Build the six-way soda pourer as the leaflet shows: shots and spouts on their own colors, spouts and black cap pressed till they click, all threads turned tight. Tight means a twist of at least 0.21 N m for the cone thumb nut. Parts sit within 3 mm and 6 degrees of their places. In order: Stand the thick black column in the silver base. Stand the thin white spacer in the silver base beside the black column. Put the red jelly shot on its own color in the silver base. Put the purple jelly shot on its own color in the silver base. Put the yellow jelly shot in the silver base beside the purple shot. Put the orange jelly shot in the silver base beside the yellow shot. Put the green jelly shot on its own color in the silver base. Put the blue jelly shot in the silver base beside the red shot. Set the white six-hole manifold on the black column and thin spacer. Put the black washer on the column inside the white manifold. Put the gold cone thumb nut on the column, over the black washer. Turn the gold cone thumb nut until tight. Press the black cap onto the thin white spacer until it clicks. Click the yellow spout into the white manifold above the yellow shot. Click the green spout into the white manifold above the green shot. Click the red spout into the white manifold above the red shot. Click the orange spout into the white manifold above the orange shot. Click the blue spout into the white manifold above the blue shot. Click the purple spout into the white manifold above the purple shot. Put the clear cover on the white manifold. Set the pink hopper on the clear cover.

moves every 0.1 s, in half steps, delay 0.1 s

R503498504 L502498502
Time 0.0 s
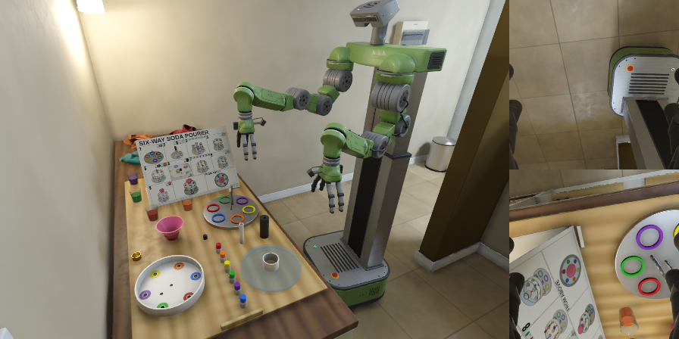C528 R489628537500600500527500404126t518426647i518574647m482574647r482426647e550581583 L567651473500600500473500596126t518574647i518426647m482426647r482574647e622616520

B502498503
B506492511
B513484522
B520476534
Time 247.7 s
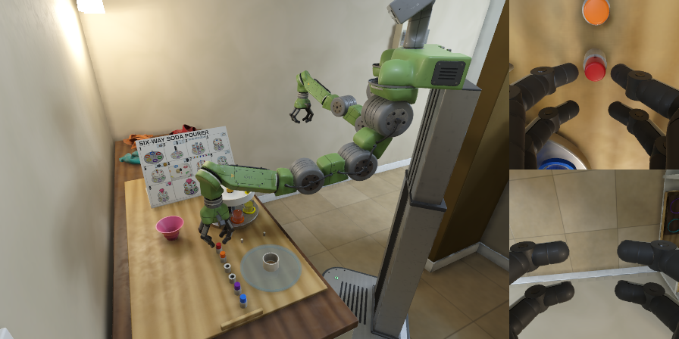C528 R569635654500600500405500468034t519475630i518525630m482524630r482475630e610594592 L465670438500600500408500461024t519520647i518480646m482480647r482521647e541613449

Lt500495500i500504500m500505500r500494500
Lt500495500i500504500m500505500r500494500
Lt500495500i500504500m500505500r500494500
Lt500501500i500499500m500505500r500494500
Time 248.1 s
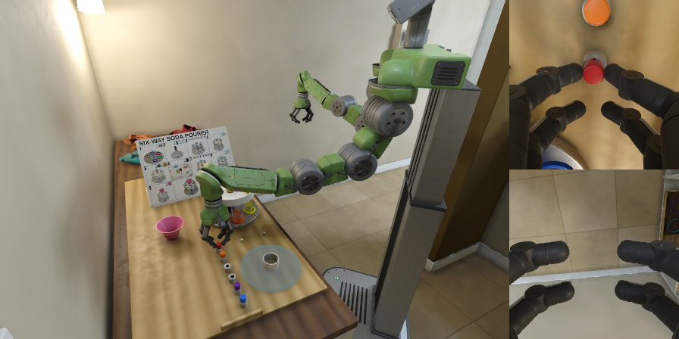C528 R569635654500600500405500468034t519475630i518525630m482524630r482475630e610594592 L465670438500600500408500460015t519515647i518483647m482486647r482514647e541614449

Lm500505500r500494500
Lm500506500r500494500
Lm500506500r500495500
Lt500494497i500508497m500508496r500492496
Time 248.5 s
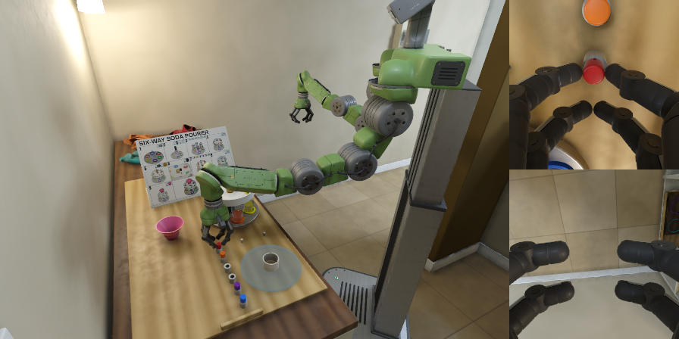C528 R569635654500600500405500468034t519475630i518525630m482524630r482475630e610594592 L465670438500600500408500460018t519516647i518482647m482492647r482507647e541614449

Lt500481491i500527488m500524485r500475485
Lt500471484i500540476m500537472r500462471
Lt500468482i500543472m500540468r500459467
hold
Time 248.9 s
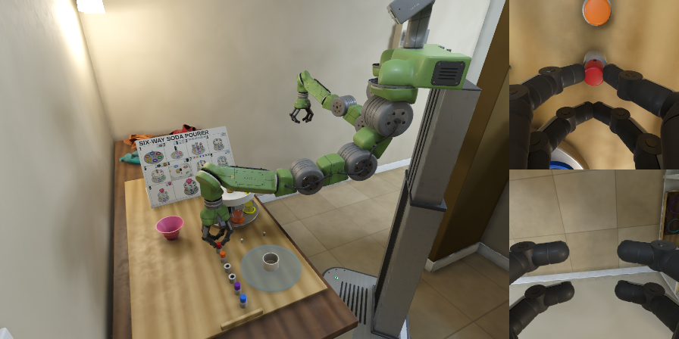C528 R569635654500600500405500468034t519475630i518525630m482524630r482475630e610594592 L465670438500600500408500460011t519513646i518486645m482495645r482504645e541614449

Lt500472483i500539475m500537472r500463471
Lt500478489i500532483m500530481r500470480
Lt500484493i500524489m500522488r500478487
Lt500486494i500521491m500519490r500481489
L502494500
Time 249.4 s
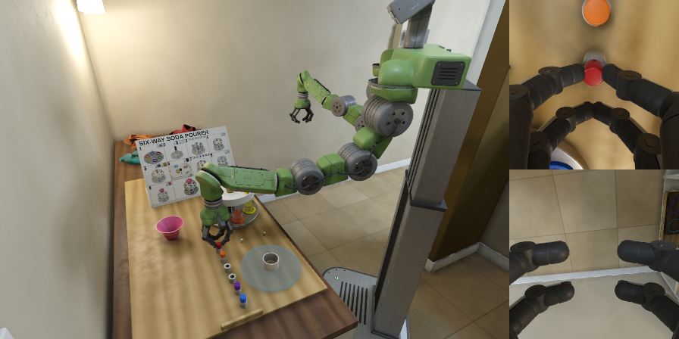C528 R569635654500600500405500468034t519475630i518525630m482524630r482475630e610594592 L465670438500600500408500460011t519513646i518485646m482494645r482504645e541614449

L502472500r500480489
L502446502
L498426514500492500500
L495414531500482500500t499484492i500523489m500522488r500478487
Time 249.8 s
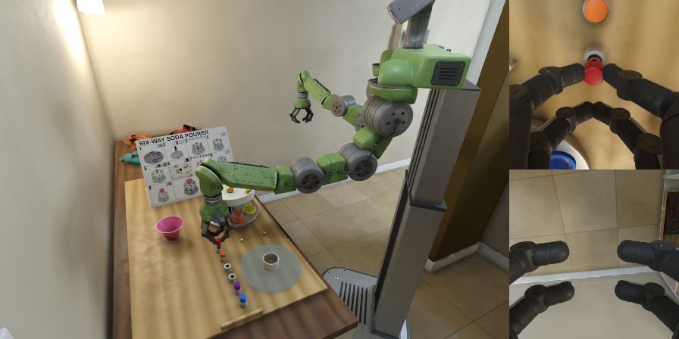C528 R569635654500600500405500468034t519475630i518525630m482524630r482475630e610594592 L465665438500600500408500460012t519513646i518485646m482494645r482505646e541611449

L488416551500472500500t499480490i500527486m500526484r500474484
L482426568500462500500t500477488i500532483m500530481r500470480
L480434576500458498500t500475486i500535479m500533477r500466476
L482436580502456498500t500472484i500539475m500537473r500463472
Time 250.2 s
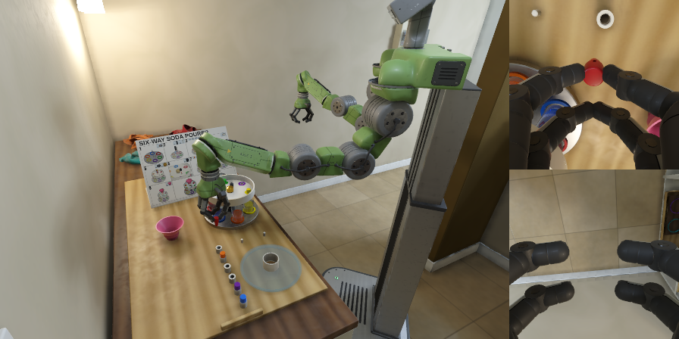C528 R569635654500600500405500468034t519475630i518525630m482524630r482475630e610594592 L462647448499600500418499442011t518513646i518485646m482495645r482504645e538600454

L480438580502456500500t500470481i500542471m500539469r500460468
L480444580500454502500
L479458586500450500500t500470482e474454543
L478472595500448500500t500471482e467470548
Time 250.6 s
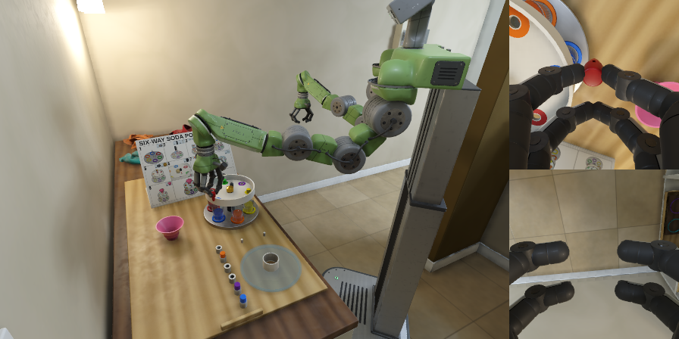C528 R569635654500600500405500468034t519475630i518525630m482524630r482475630e610594592 L457635466500600500442500419010t518512645i518485646m482495645r482504645e533587462

L477486595502448500500
L476498591502448502500
L483520570500458502500
L489544546500472502500
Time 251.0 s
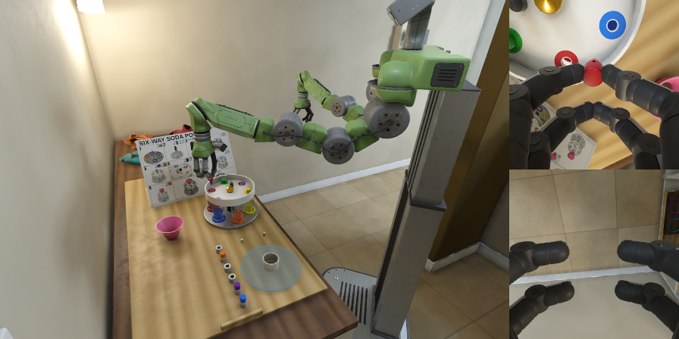C528 R569635654500600500405500468034t519475630i518525630m482524630r482475630e610594592 L452631487501600500477500403010t518512645i518485646m482495645r482504645e527579472

L495552521500486502500
L501546506
L504528497502498502500t500473484i500540474m500537472r500463471
Lt500479490i500533482m500530481r500470480
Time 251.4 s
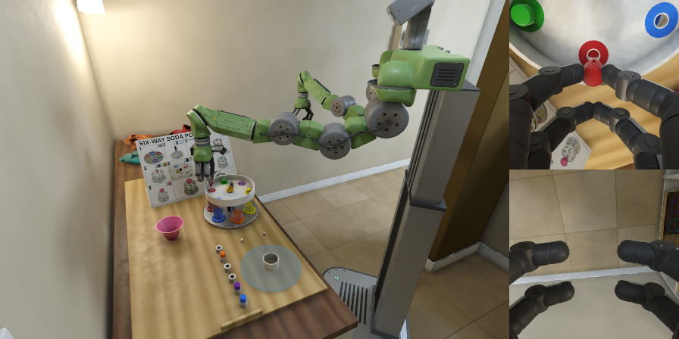C528 R569635654500600500405500468034t519475630i518525630m482524630r482475630e610594592 L450641494500600499490499400010t518512645i518485646m482495645r482504645e525582476

Lt500485494i500524489m500522488r500477487
Lt500487495i500521491m500519490r500480490
Lt500486494r500480489
hold
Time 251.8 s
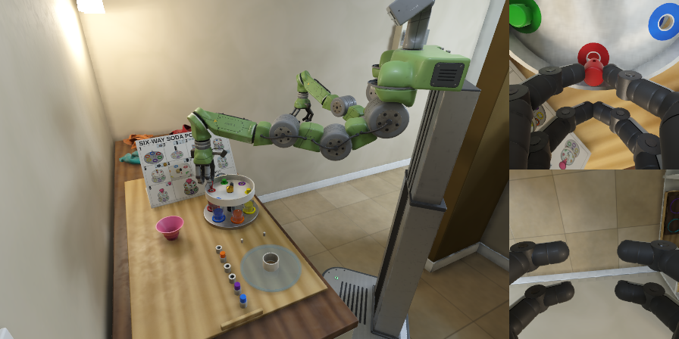C528 R569635654500600500405500468034t519475630i518525630m482524630r482475630e610594592 L450642493500600500491500400011t519513646i518486646m482495646r482505646e526584476

hold
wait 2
L506502497499500506500
L508504499500500510500
L510508498501500508500
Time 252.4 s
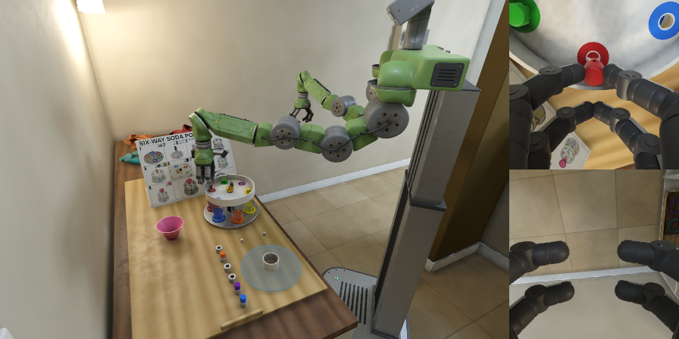C528 R569635654500600500405500468034t519475630i518525630m482524630r482475630e610594592 L450643493497600500491499400012t519513646i518486646m482495646r482505646e527585476

L506508497501500504500
L504512497
L502512498
L502508498
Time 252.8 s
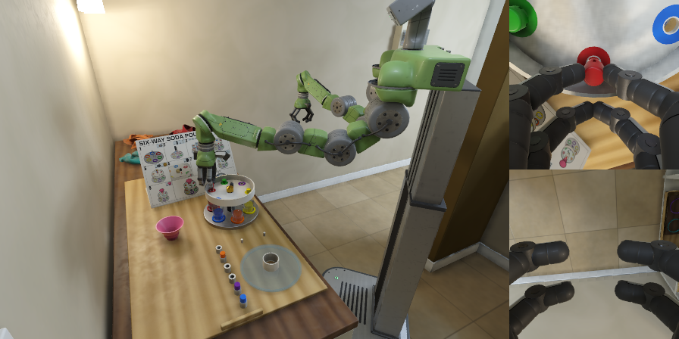C528 R569635654500600500405500468034t519475630i518525630m482524630r482475630e610594592 L451645493494600500491499400012t519513646i518486646m482495646r482505646e529589475

hold
hold
L504512497t500483492i500524489m500522487r500477486
L504526497t500481490i500526487m500524485r500475484
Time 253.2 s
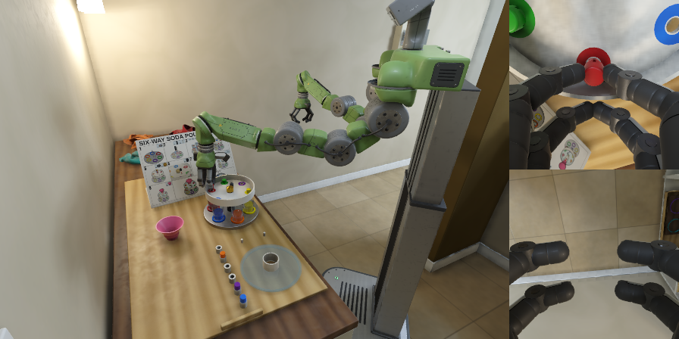C528 R569635654500600500405500468034t519475630i518525630m482524630r482475630e610594592 L450646493494600500491499400012t519513646i518486646m482495646r482505646e529590475

L504530497i500527487m500525485r500474484
L502530498t500479489i500530484m500528482r500471481
L504540497t500475487i500535480m500533477r500466476
L504548497t500472484i500539476m500537472r500462471
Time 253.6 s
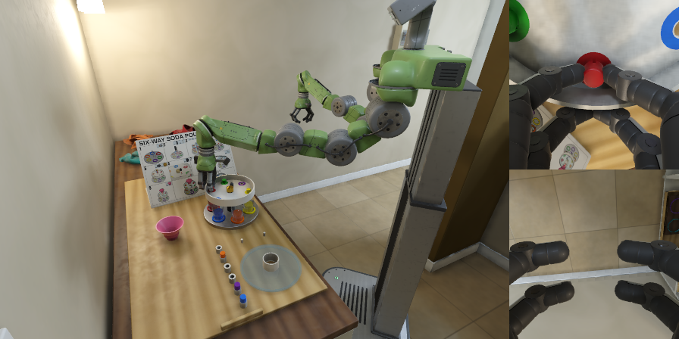C528 R570635654500600500405500468034t519475630i518525630m482524630r482475630e610594592 L450650493494600500491500400010t519512645i518486645m482495645r482504646e529592475

L504546497t500468480i500543471m500541466r500458465
L504542497t500466478i500546467m500544461r500455460
L504530497t500463474i500549461m500547455r500453454
L504516497i500549462
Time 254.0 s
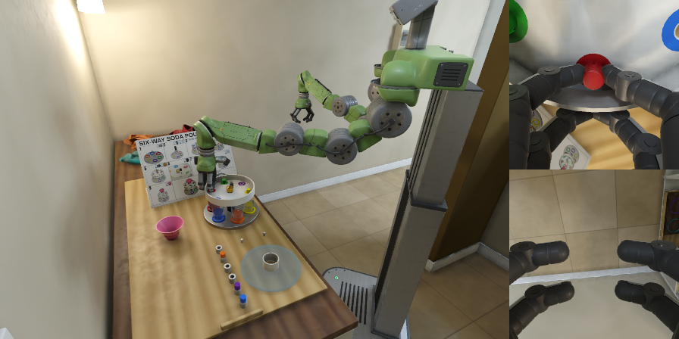C528 R570635654500600500405500468034t519475630i518525630m482524630r482475630e610594593 L450650493494600500491500400009t519512645i518486644m482495645r482504645e528592476

L504502497
L504492497
L504490497
hold
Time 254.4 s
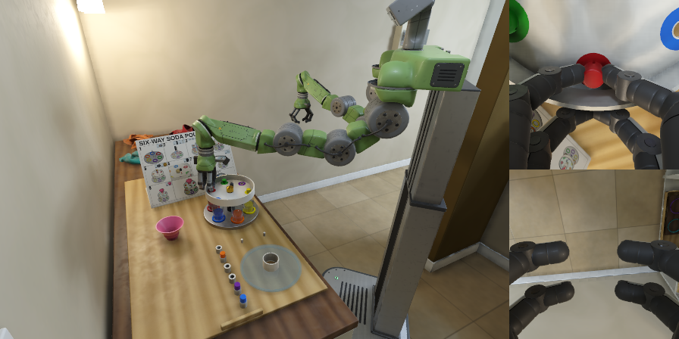C528 R568635654500600500405500468034t519475630i518525630m482524630r482475630e610594592 L450649493495600500491499400009t519512645i518486645m482495645r482504645e529591476

hold
hold
L504498497i500550460m500547456
hold
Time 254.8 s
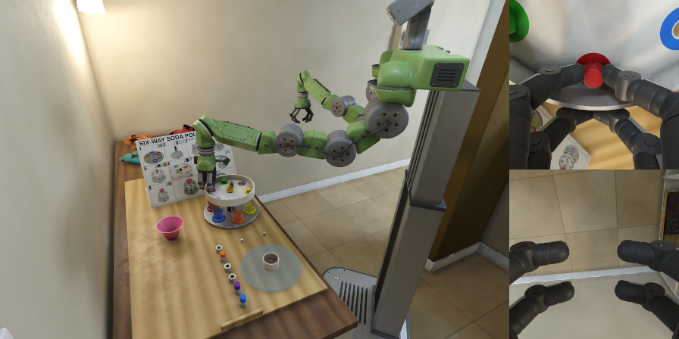C528 R569635654500600500405500468034t519475630i518525630m482524630r482475630e610594592 L450649493494600500491500400009t519512645i518486645m482495645r482504645e530592475

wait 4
Lm500546456r500454454
Lm500545456r500455454
Lt500465476i500548462m500543458r500456457
Lt500481491i500527486m500523484r500476484
Lt500501500i500501500m500497500r500503500
Li500500501m500495501r500505501
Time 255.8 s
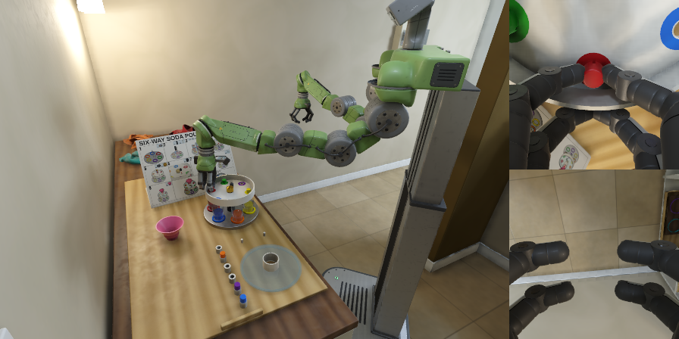C528 R569635654500600500405500468034t519475630i518525630m482524630r482475630e610594592 L450649493494600500491500400011t519512645i518486645m482494645r482504645e530592475

Lt500501500i500499500m500495501r500506501
Lt500501499i500499499m500496500r500505500
Lt500502499i500498499m500496500
Lt500505500i500495500m500491500r500509500
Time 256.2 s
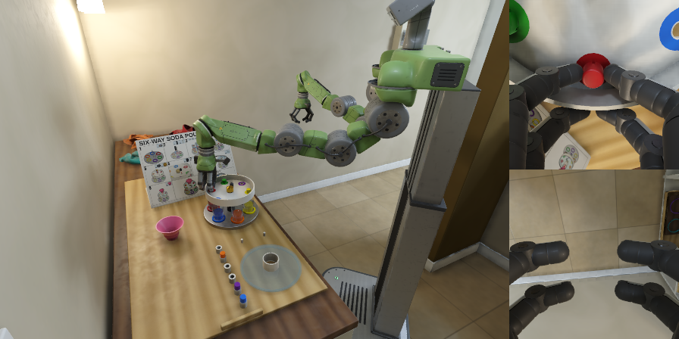C528 R569635654500600500405500468034t519475630i518525630m482524630r482475630e610594592 L451649493494600500491500400016t519515645i518483645m482489645r482510646e530592475

Lt500505501i500495501m500491501r500510501
L502480500t500502501i500497501
L502452500t500500501i500500501m500497501r500504501
L505434493500498500500i500502501e494470499
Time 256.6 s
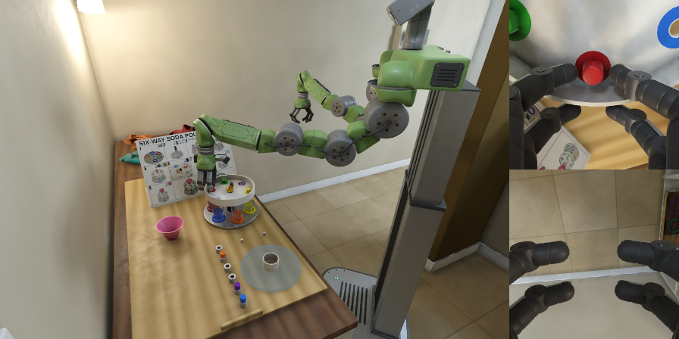C528 R569635654500600500405500468034t519475630i518525630m482524630r482475630e610594592 L450647493494600500491500400025t519519646i518479646m482480646r482520646e529591475

L507432483500494500500t500502500i500500501m500497500r500503500e495476495
L512450462502488498500t500503500i500499500m500498500r500502500e498488484
Re496502503 L516476437502480498500e507498470
L521498416502472498500
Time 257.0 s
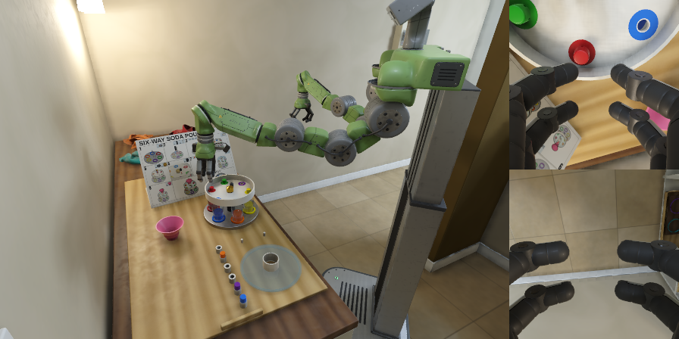C528 R569635655500600500405500468034t519475630i518525630m482524630r482475630e610594592 L452635488495600500497500400026t519521646i518479647m482478646r482522647e530586474

L525510405502468498500
L526516399501466496500
L526518399501464496500
L525526403500466498500
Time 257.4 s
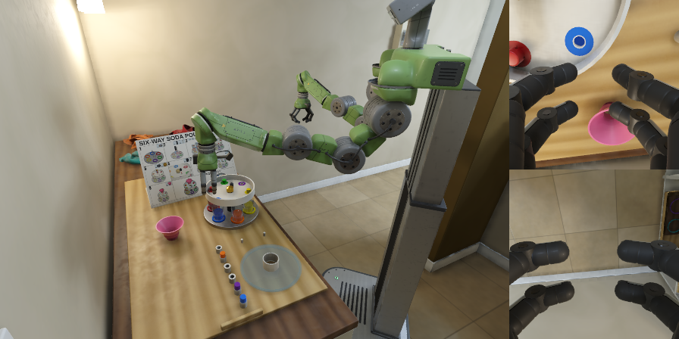C528 R569635654500600500405500468034t519475630i518525630m482524630r482475630e610594592 L457637467496600500522501402027t519522646i518478647m482478646r482522647e534589464

L524538407500468498500
L523546413500470498500
L521552416500470498500
L523556415500470498500
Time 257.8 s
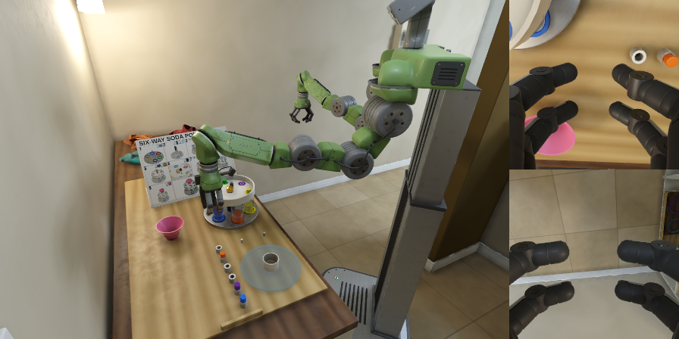C528 R569635654500600500405500468034t519475630i518525630m482524630r482475630e610594592 L461646448498600500544501410027t519522646i518478647m482478646r482522647e539595455

L523556415500470498500
L521554418500472498500
L522554420500474498500
L518546432500476500500e504526471
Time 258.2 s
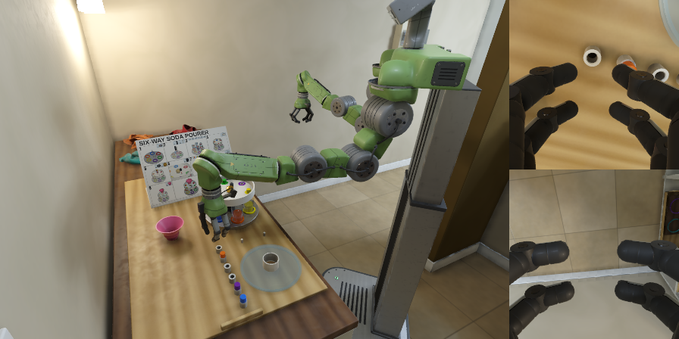C528 R569635654500600500405500468034t519475630i518525630m482524630r482475630e610594592 L466658430500600500563500422027t519522646i518478647m482478646r482522647e541601447

L514534447500482500500e503522479
L509520468498488500500
hold
L504500499
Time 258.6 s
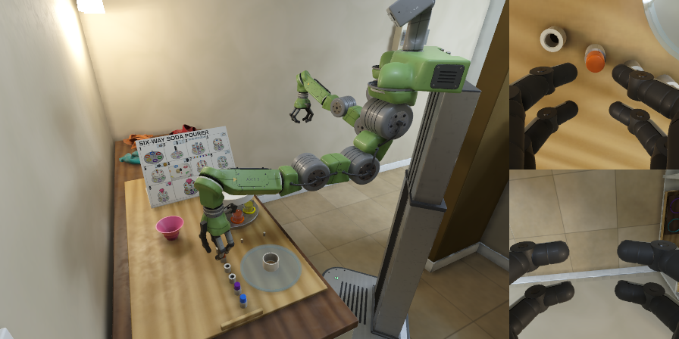C528 R569634654500600500405500468034t519475630i518525630m482524630r482475630e610595593 L468665420500600500572500431027t519522646i518478647m482478646r482522647e542605441

hold
hold
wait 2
L500498502
hold
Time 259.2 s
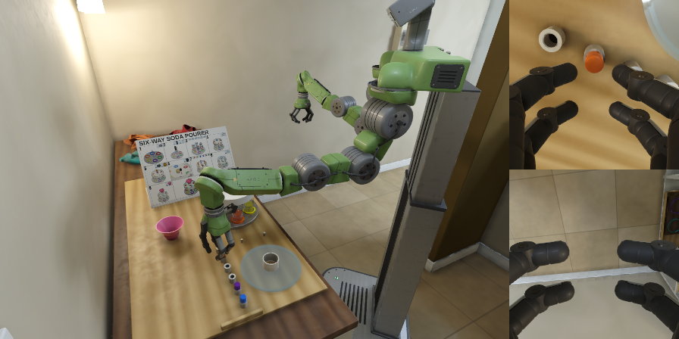C528 R569635654500600500405500468034t519475630i518525630m482524630r482475630e610594593 L468665420500600500572500431027t519522646i518478647m482478646r482522647e542605442

hold
L504502499
L504520499
L504536497
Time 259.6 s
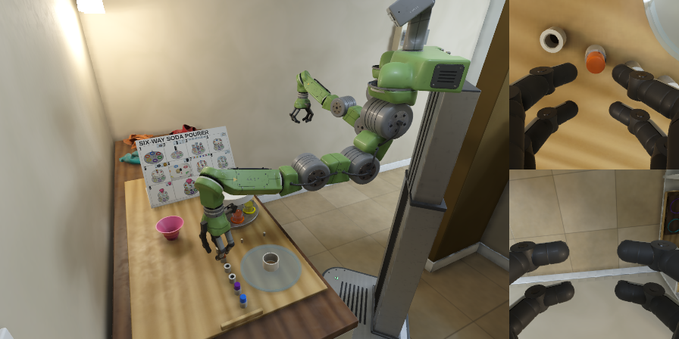C528 R569635654500600500405500468034t519475630i518525630m482524630r482475630e610594593 L468665420500600500572500430027t519522646i518478647m482478646r482522647e542605442

L504526497
L504508499
hold
L502498500t500498500i500503500m500502500r500497500
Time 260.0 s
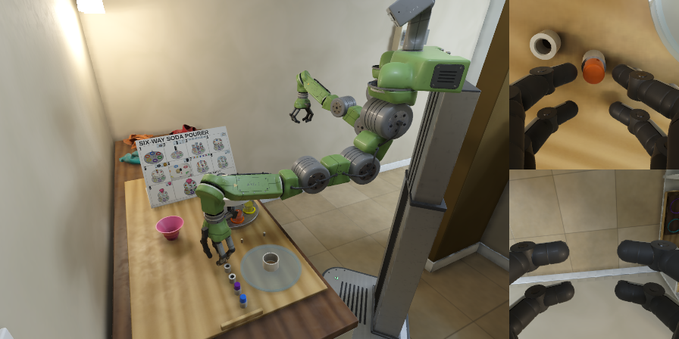C528 R569635654500600500405500468034t519475630i518525630m482524630r482475630e610594593 L468670420500600500572500431027t519522646i518478647m482478646r482522647e543608442

Lt500496500i500505500m500504500r500495500
Lr500495500
Lt500496500i500505500m500504500r500495500
Lt500496500i500505500m500504500r500495500
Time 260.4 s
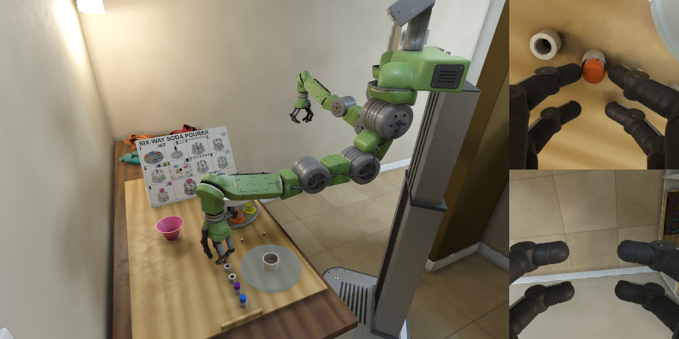C528 R569635654500600500405500468034t519475630i518525630m482524630r482475630e610595593 L468670420500600500572500430019t519518646i518483647m482481646r482518647e543608442

Lt500496500i500505500m500504500r500495500
Lt500501500i500501500m500504500r500495500
Li500500499m500504500r500495500
Lm500504500r500495500
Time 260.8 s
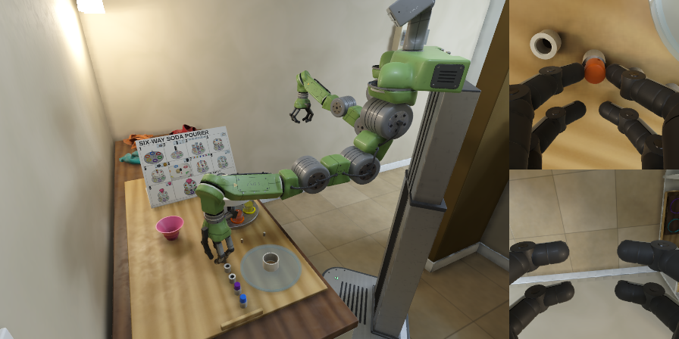C528 R569635654500600500405500468034t519475630i518525630m482524630r482475630e610594593 L468670420500600500572500430016t519517647i518485647m482486646r482512647e543608442

Lm500504500r500495500
Lm500504500r500495500
Li500499500m500504500r500496500
Lm500504500
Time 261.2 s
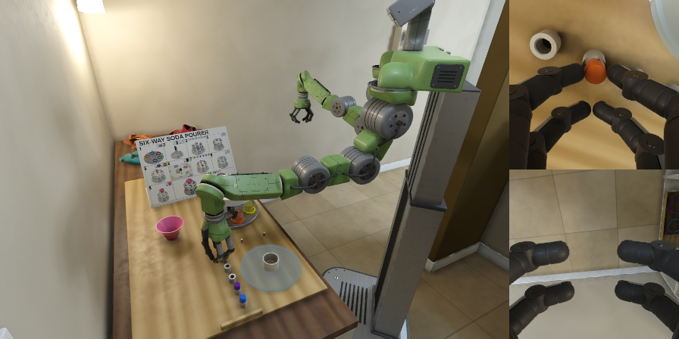C528 R569635654500600500405500468034t519475630i518525630m482524630r482475630e610594593 L468670420500600500572500430017t519517646i518484646m482491646r482506647e543608442

Lm500505500
Lt500494498i500509497m500509496r500490495
Lt500482492i500527487m500525485r500473483
Lt500499500i500502500m500505498r500495498
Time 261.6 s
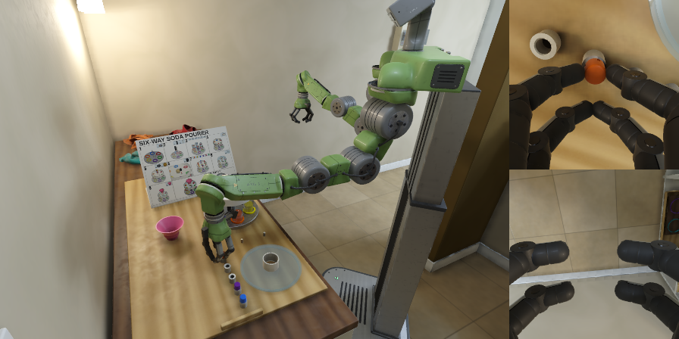C528 R569635654500600500405500468034t519475630i518525630m482524630r482475630e610594593 L468670420500600500572500430012t519515646i518487645m482494646r482505646e543608442

Lt500487495i500518492m500521489r500478488
Lt500476488i500533481m500536476r500464475
Lt500470482i500541472m500543466r500457465
Lr500458465
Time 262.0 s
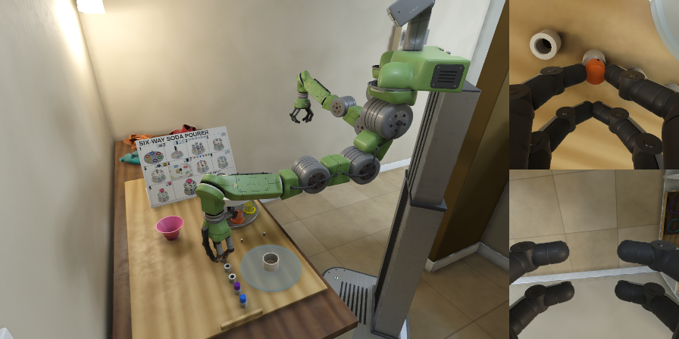C528 R569635654500600500405500468034t519475630i518525630m482524630r482475630e610594593 L468670420500600500572500430011t519514646i518487645m482495646r482504646e543608442

Lt499471483
hold
Li500541472
hold
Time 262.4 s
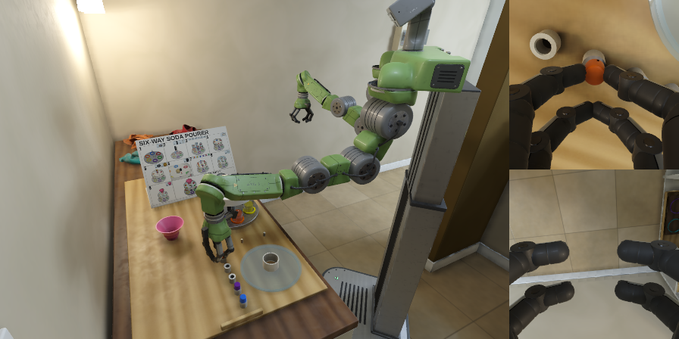C528 R569635654500600500405500468034t519475630i518525630m482524630r482475630e610594593 L468670420500600500572500430010t518513645i518487645m482495646r482504646e543608442

L502494500
L502470500
L505442503500498500500
L509422519500488500500
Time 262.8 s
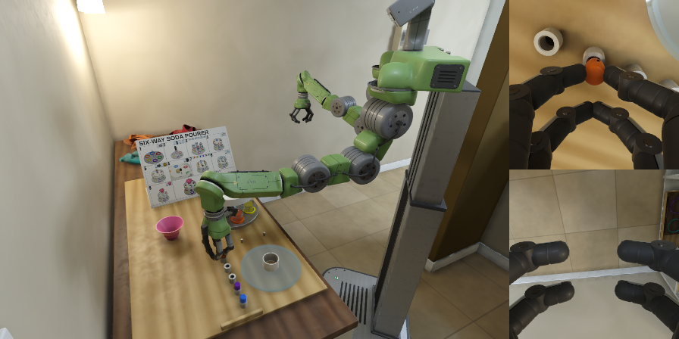C528 R569635654500600500405500468034t519475630i518525630m482524630r482475630e610595593 L468666420500600500572500431010t518513645i518487645m482495646r482504646e543607442

L514416540500474500500
L520424564502458500500
L525434581502444500500
L529442591502438498500e525474541
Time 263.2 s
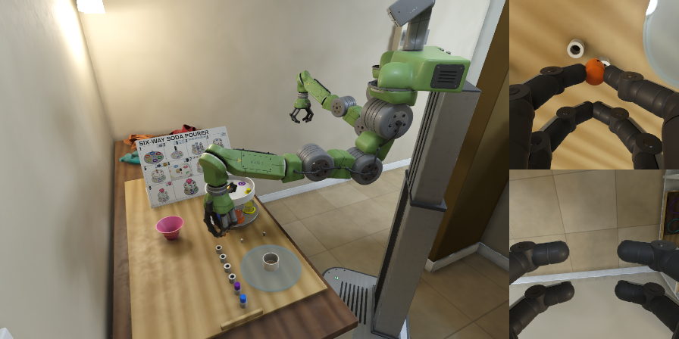C528 R569635654500600500405500468034t519475630i518525630m482524630r482475630e610594593 L471650430499600500586501449010t518513645i518487645m482495646r482504646e546599446

L531444592502436498500e520482539
L529444591502436498500e518486538
L529446591502436498500e514484538
Re498502500 L529456593502436498500e516482538
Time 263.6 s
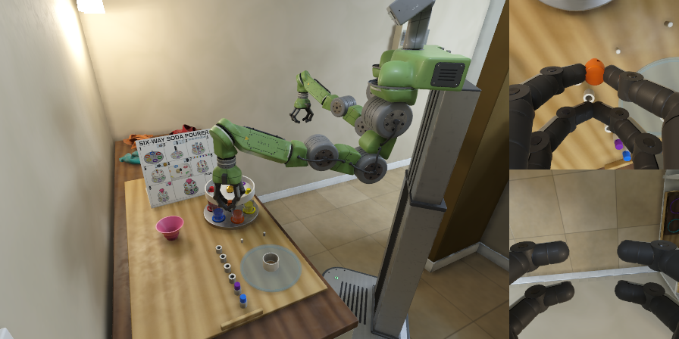C528 R569635654500600500405500468034t519475630i518525630m482524630r482475630e610594592 L478636452499600499600501500010t518513645i518487645m482495646r482504646e553594456

L528470589502438500500e514490536
L524502573502448500500e513510528
L516532552502462498500
L510548527502478498500
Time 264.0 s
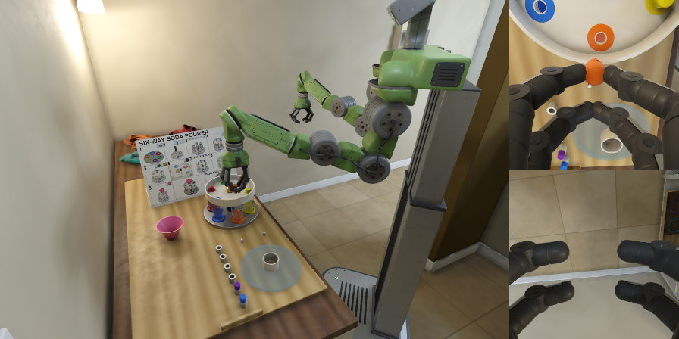C528 R569635654500600500405500468034t519475630i518525630m482524630r482475630e610595593 L482634467500600500594501535010t518513645i518487645m482495646r482504646e556594461

L505550507
L502532500i499541471
hold
Le496518501
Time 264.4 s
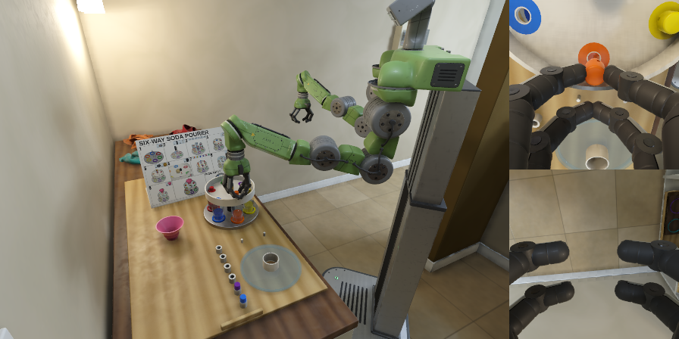C528 R569635654500600500405500468034t519475630i518525630m482524630r482475630e610595593 L483643470501600500591499541010t518513645i518487645m482495646r482504646e557599462

Li499541471
Li499541471
Li499541471
L502502500498500498500t501472484i498541471
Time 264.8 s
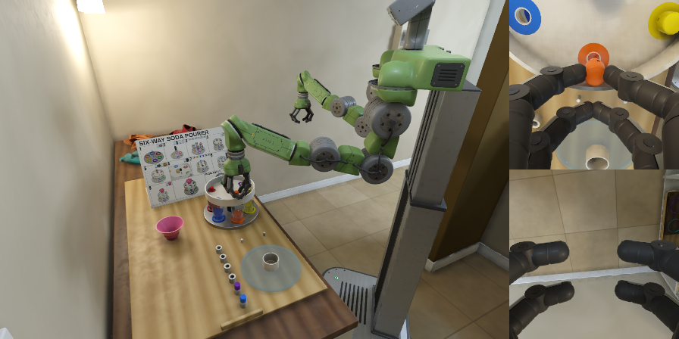C528 R569635654500600500405500468034t519475630i518525630m482524630r482475630e610595593 L483642470500600500591500540010t518513645i518487645m482495646r482504646e557600462

L500506500495500497500i498541471
L500508500i498541471
Re498498502 L502510498i498541471e494514501
L504512497i498541471
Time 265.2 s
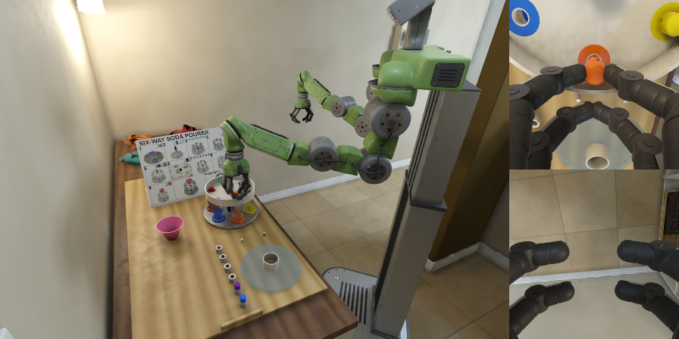C528 R569635654500600500405500468034t519475630i518525630m482524630r482475630e610595593 L482644470502600498591499540010t519513645i518487645m482495646r482504646e556600463

L502512498i498541471
Li498541471
Li498541471
Li498541471
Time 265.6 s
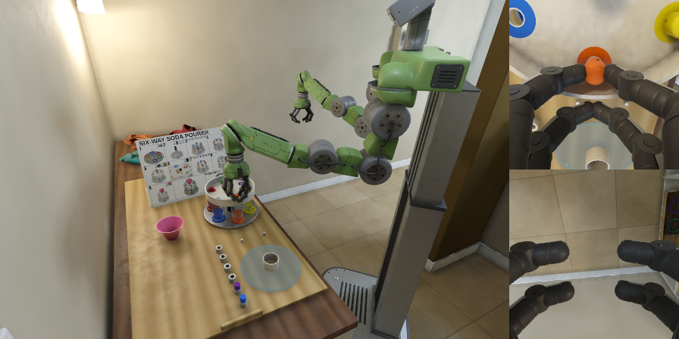C528 R569635654500600500405500468034t519475630i518525630m482524630r482475630e610594593 L483646470502600498591499540010t519513645i518487645m482495646r482504646e556602463

Li499541471
L502502500t499468480i499545465m500546460r500454458
L502514498t499465477i499548460m500548455r500451453
L504526497t500465476i499549458m500549453r500451451
L504530497i499549458
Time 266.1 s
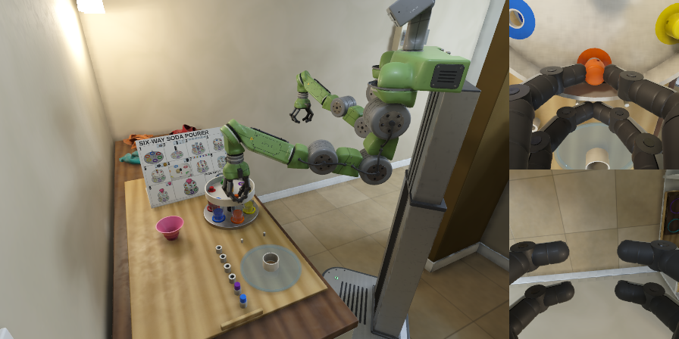C528 R569635654500600500405500468034t519475630i518525630m482524630r482475630e610594593 L482647470502600498591499541010t518513645i518487645m482495646r482504646e556603463

L502528500i499549459
L502540500t500465477i499549460
L502548498
L502546498
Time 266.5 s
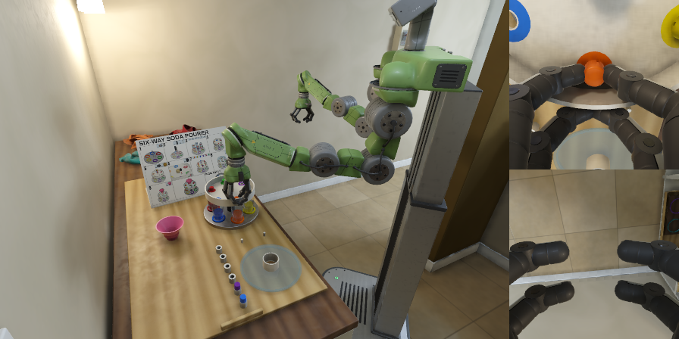C528 R570635654500600500405500468034t519475630i518525630m482524630r482475630e610594593 L483650470499600499591501541010t519513644i518487644m482495646r482504646e556606463

L502544500
L502530500
L502516500
L500504500
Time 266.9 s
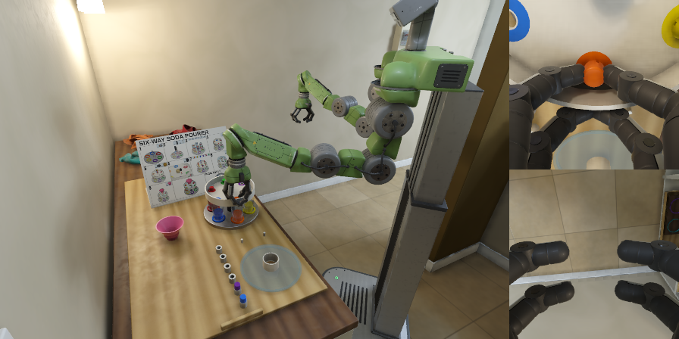C528 R570635654500600500405500468034t519475630i518525630m482524630r482475630e610595593 L483650470499600500591501540010t519512644i518487644m482495646r482504646e557606463

L502494500
L502492500
Lt499465476
hold
